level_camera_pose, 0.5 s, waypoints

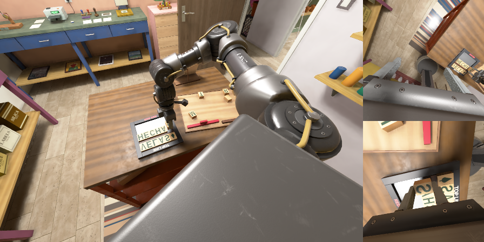R -70 560 423, 0 100 0, 39 0 -92, 42. L -549 174 166, 0 100 1, 73 0 69, 110. Base. Head -43 53. Camera 1488, -1 79 61, 100 1 0
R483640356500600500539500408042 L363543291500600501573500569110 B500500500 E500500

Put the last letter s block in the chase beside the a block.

R482643356500600500539500408035
